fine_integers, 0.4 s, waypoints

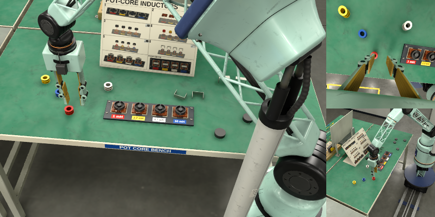R 635 549 79, -1 -3 -100, -34 -94 3, 48. Base. Camera -373 542 1065, 65 -22 -73, -28 -96 5
63539,54868,7927,30673,-5432,-52,4848,0,0,0

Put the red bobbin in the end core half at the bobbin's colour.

64397,57668,6113,30881,-5449,49,4848,-12,-12,0
